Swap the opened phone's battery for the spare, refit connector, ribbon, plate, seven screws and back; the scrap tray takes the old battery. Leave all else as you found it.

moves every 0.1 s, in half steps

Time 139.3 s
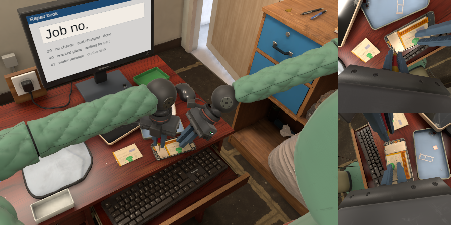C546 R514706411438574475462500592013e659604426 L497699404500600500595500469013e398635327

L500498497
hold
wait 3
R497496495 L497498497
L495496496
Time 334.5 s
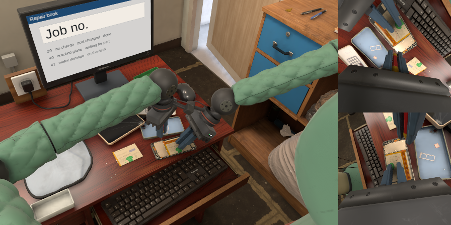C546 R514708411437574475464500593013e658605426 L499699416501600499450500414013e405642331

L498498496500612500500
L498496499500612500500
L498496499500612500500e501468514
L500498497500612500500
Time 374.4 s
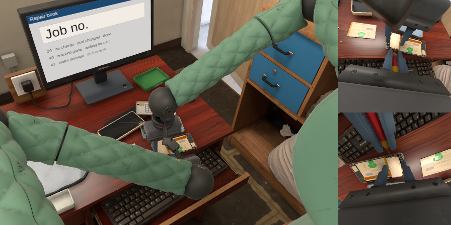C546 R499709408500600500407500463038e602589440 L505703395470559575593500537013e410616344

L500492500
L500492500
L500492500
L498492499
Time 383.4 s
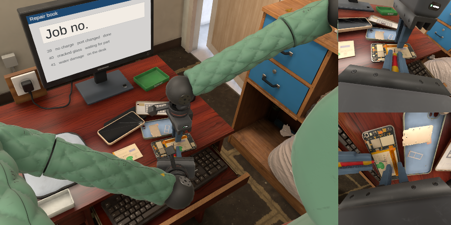C546 R512707419500600500463500593017e621592439 L509704405498535593600500503013e405619339

R500506500
R500508497500502500500
R500506497
R500504497
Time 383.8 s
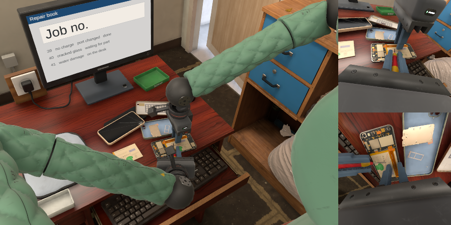C546 R512709419500600500464500593017e621593439 L509704405498535593600500503013e405619339

R500504497
hold
hold
R500502497
hold
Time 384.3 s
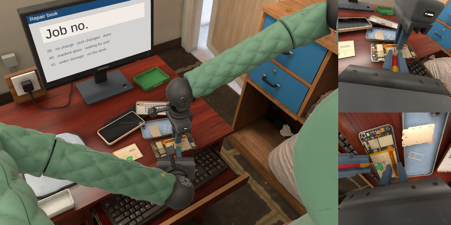C546 R512709419500600500465500593017e621594439 L509704405498535593600500503013e405619339

hold
L497502503502502501500e492512491
L495506506e487522484
L495506506501502498500e486526480
L496504505e487524481
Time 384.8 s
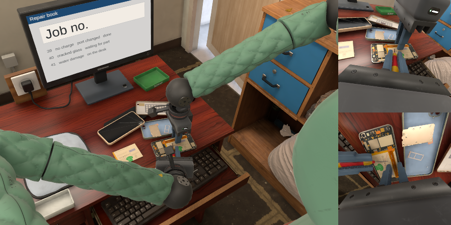C546 R512709419500600500465500593017e621594439 L509706406498535594600500502013e403623336

L497502503e492516488
L499498504e497508495
L498498506
L496498505
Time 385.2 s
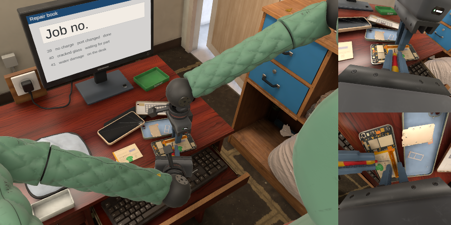C546 R512709419500600500465500593017e621594439 L508706407499535594600500501013e402625335

L497498503
L496498505
L496498505
L497498503
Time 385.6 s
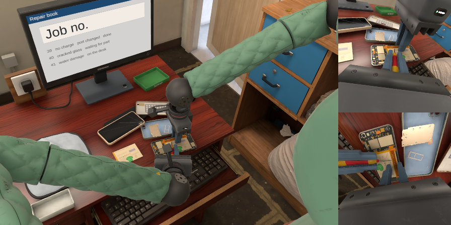C546 R512709419500600500465500594017e621594439 L508706408499535594600500501013e402624335

L499496502
hold
L498494499
L500492497
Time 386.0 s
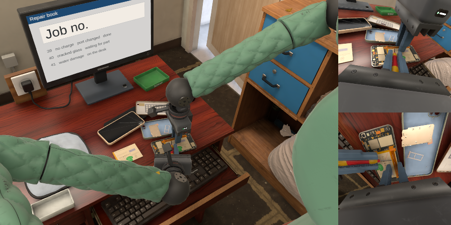C546 R512709419500600500464500593018e621594439 L508706409499535594600500501013e402624335

hold
hold
L501496496
L501496493
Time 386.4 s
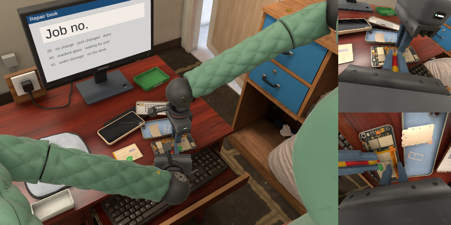C546 R512709419500600500464500593017e621594439 L508705409499535594600500501013e402624335

L502496489
L503496487
L505494485
L505494485
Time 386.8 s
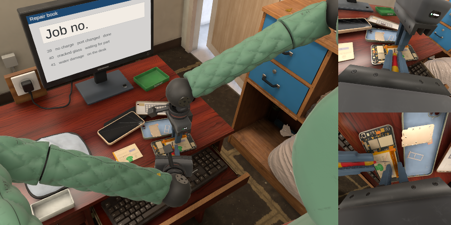C546 R512709419500600500464500593018e621594439 L508705407499535594600500501013e402624334

L502494489
hold
hold
L501498498
hold
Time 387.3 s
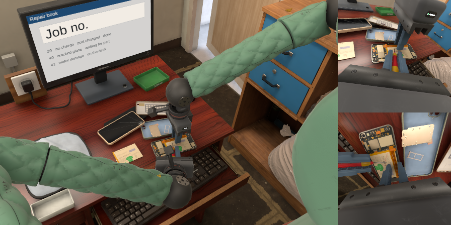C546 R512709419500600500464500593018e621594439 L509704406499535594600500501013e402624334

hold
hold
L496500502500504500500
L492504503500506500500
L492504506
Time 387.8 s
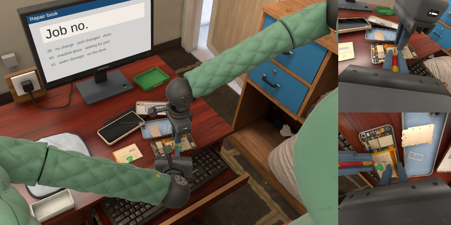C546 R512709419500600500464500593018e621594439 L508705406501535594600500499013e401624334

L495504506502502501500
L498502506
L499498504
L499498504
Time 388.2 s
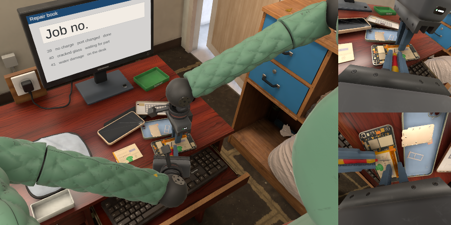C546 R512709419500600500464500593018e621594439 L507706408502534594600500498013e401624334

L497498503
L497498503
L497498503
L497498503
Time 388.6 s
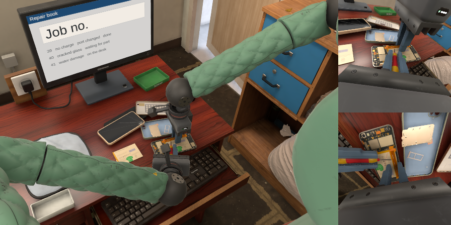C546 R512709419500600500464500593018e621594439 L507706409502534594600500498013e401624334

L497496503
hold
L500494500
hold
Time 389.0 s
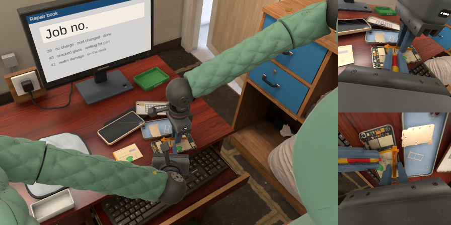C546 R512709419500600500464500593017e621594439 L507706410501534594600500498013e401623334

L498494499
L498494499
hold
hold
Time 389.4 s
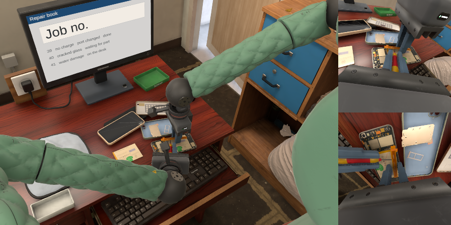C546 R512709419500600500464500593017e621594439 L507705410502534594600500498013e400623334

hold
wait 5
R501498496
R500494497500504500500
R498494499500518500500
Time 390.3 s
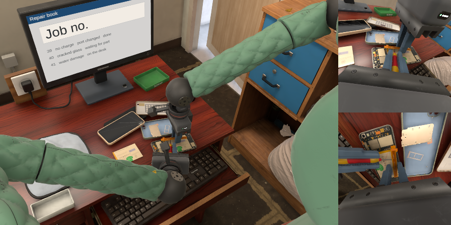C546 R512709419500600500465500594017e621594439 L507705410502534594600500498013e400623334

R498496499500528500500e493504502
R497498497500522500500
R497496497500510500497
R500498497500502500496
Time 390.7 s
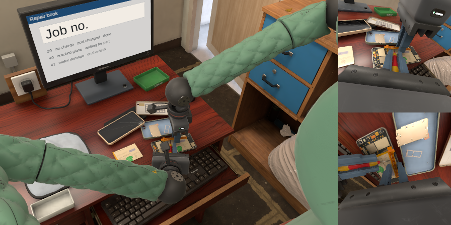C546 R511709419500600500479500598017e621594439 L507705410501534594600500498013e401622334

hold
R500498497500500500497
hold
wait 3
R500496497 L501496496
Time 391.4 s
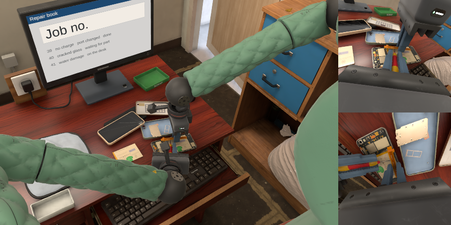C546 R511709419500600500479500598011e621594439 L507705410501535594600500498013e401622334

R500492497 L502496494
R500488497 L505494488
R498486499501496498500 L506492481498500499500
R495484509501474498500 L505490476496494499500
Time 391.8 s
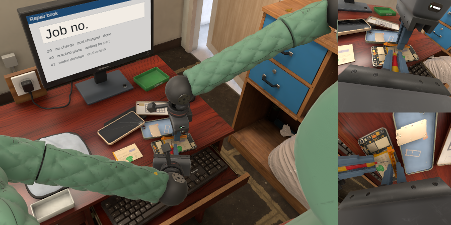C546 R511707420500600500476500597011e621593439 L508705407501535594600500499013e400623333

R490482521503448500500 L505490470493486499500
R488486529503432500500e482486503 L508486457490476499500
R487494531504428498500e470486504 L510482443489468498500
R486500528506426500500e473492503 L511480435487464497500
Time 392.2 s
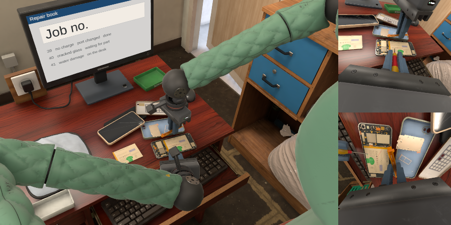C546 R509706426500600503433498575011e618589439 L509702398485542589599499517013e403627335

R489502525506424500500e482498503 L510482440486466498500
R488496526506424500500e482492503 L508482451490472499500
R490498521504426498500e482496503 L506488466493480499500
R490500521504424498500e485498503 L501494480
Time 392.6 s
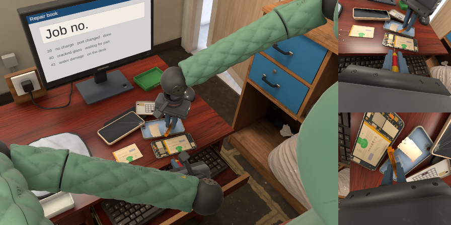C546 R506706431498600505404497528011e616587439 L511699389470549582594500535013e408635336

R490500521504426498500e480498501
R490500518504432498500 L500498497500500500500
R492498512503446500500e502520501
R495494509503460500500e507534501
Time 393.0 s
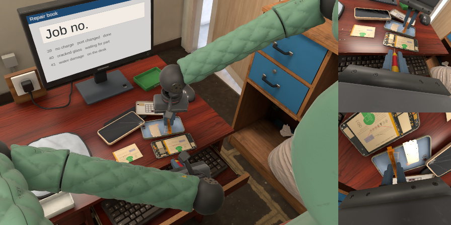C546 R505706435496600506401497483011e615587439 L511699389470549582594500535013e408636336

R498498506503472500500e504530501
R499500502502484501500
R497494500
hold
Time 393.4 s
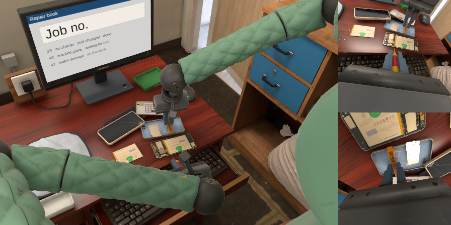C546 R504706436495600507404497473011e617590439 L511699389470549582594500535013e408636336

hold
hold
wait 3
R500502497500500497500
R501506496
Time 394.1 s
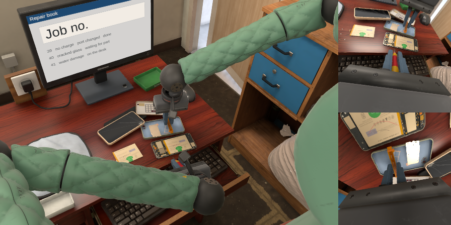C546 R504707436495600507404497473011e617590439 L511699389470549582594500535013e408636336

R501508496
R501506496
R500504497
R500502497
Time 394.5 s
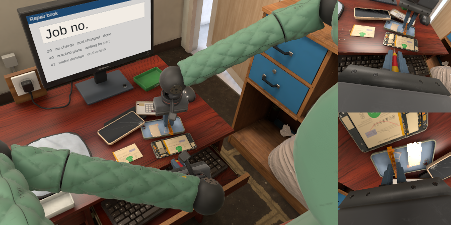C546 R505709436496600506404498473011e616591439 L511699389470549582594500535013e408636336

hold
hold
hold
hold
R500498497500500500511
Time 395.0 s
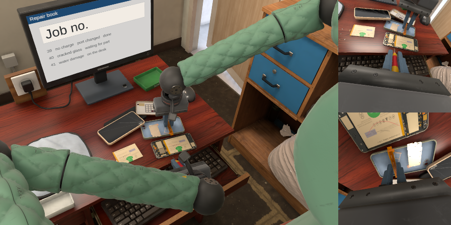C546 R505709436496600507404498473011e616591439 L511699389470549582594500535013e408636336

hold
hold
hold
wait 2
R501474496500504500540 L498498499499504502500
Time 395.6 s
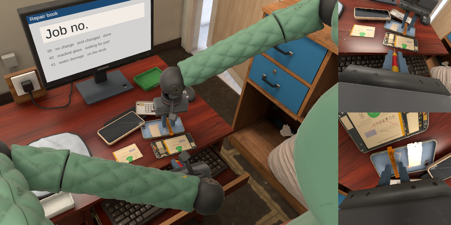C546 R505709436496600506404498473022e616591439 L511699389470549582594500535013e408636336

R502456491500514500540 L496498499497512500500
R507460482499540502525e506490500 L494496500496524502500e468452488
R512476471497566500500e503502500 L490494502495536503500
R514486465496578499500e500510500 L488494505490546505500
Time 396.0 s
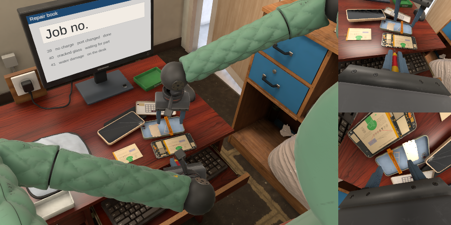C546 R506702433497600506400497500069e619588439 L510699389482551584598503519013e403627334

R516492463496580499500e503518500 L486498507488554505500
R516494461496580502500e508518499 L485498508486562504500
R517494459496582502500e508516499 L484494513486566504500
R519502453496582502500e508520499 L484496515485570505500
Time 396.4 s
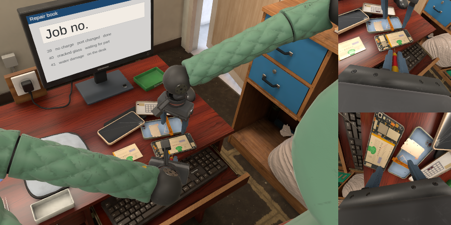C546 R509701425500600503417498556069e622590439 L507699392515558580597506477013e391605327

R519508453497578500500e506526500 L486500517483570507500
R517508456497570500500e506526500 L486500519486570507500
R514510465497556500500e503524500 L486500519486568507500
R511516472497540500500e497524500 L489502519486564507500
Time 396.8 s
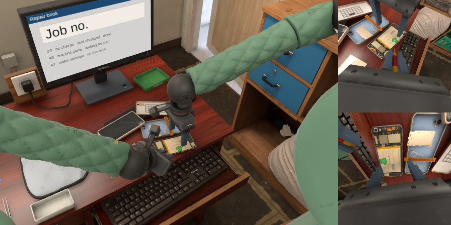C546 R513704416500600501455499589069e625595438 L504700396547567557574506432013e391581325

R506518484497524500500 L490498521486558507500
R502514491 L494502516488550505500
R501502496500502500500 L494500513492542503500
L496500507493530502500
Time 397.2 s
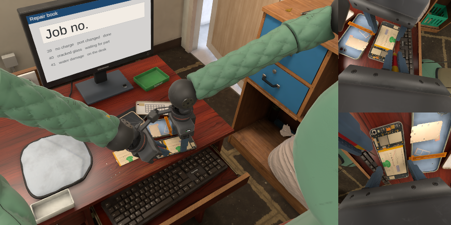C546 R514707415500600500464500593069e625597438 L503700400561573531543502410013e399567332

L497498503496518502500
L500498500499508502500
hold
R500498497
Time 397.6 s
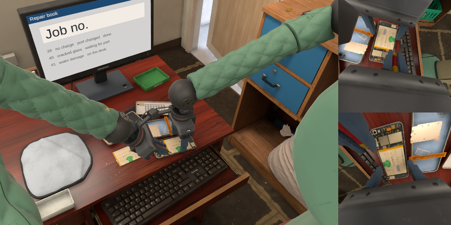C546 R514707414500600500464500593069e625597438 L502701401563574524535500406013e402566334

hold
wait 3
R498502499
R498508499
R498508499
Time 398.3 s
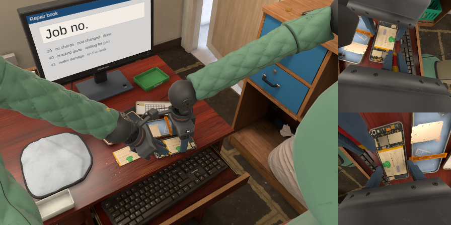C546 R514708415500600500464500593069e625598438 L502701401563574524536500407013e402566334

R498506499
R500510497
R500512497
R500510497
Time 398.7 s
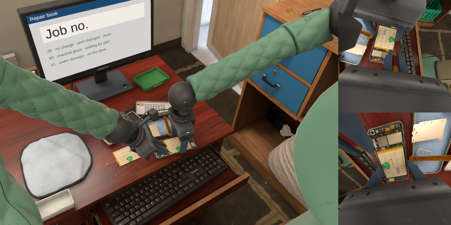C546 R514709415500600500464500593068e624598438 L502701400563574524536500407013e402566334

hold
hold
hold
L498500499
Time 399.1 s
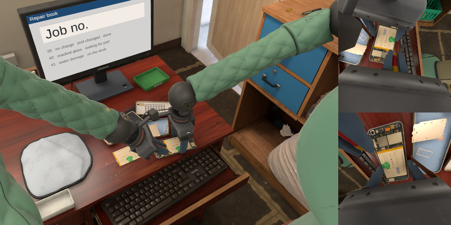C546 R514709415500600500464500593068e624599438 L502701401563574524536500407013e402566334

L498504499
L498506499
L498506499
L498504499
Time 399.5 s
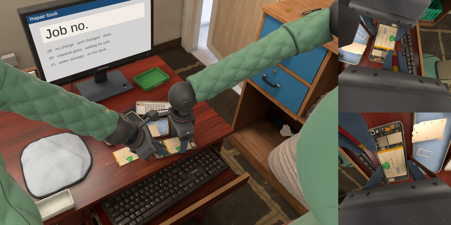C546 R514709415500600500464500593068e624599438 L502702401563574524535500407013e402567334

L500502500
L500502500
L499502502
hold
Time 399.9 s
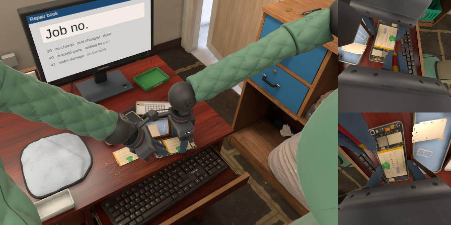C546 R514709415500600500464500593068e624599438 L502702401564573524535500406013e401568334

L499502504
L498502506
L498500506
L496498507
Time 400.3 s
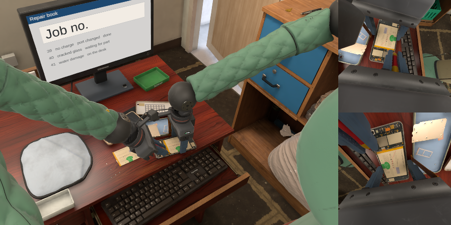C546 R514709415500600500465500594068e624599438 L502703401564574522534499406013e402568335

L495498509
hold
hold
hold
R501510496
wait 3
L498498499
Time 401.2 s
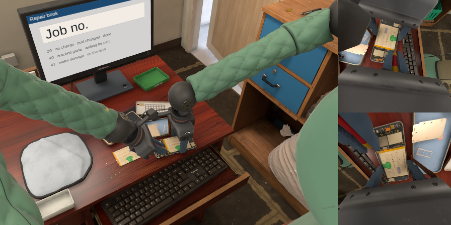C546 R513709415500600500465500594068e624599438 L501703402563574523535499406013e402568335

L500496497
L501496496
L502494494
L501492493
